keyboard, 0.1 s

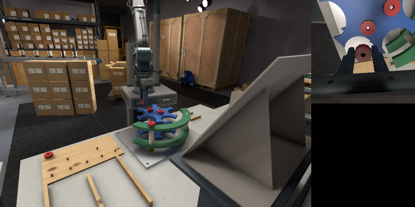R -57 272 748, -1 100 -1, 50 0 -87, 31. Base. Camera 470, 1 36 93, 100 -2 0

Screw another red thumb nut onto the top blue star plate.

> d20 f3 w10 q7 x10
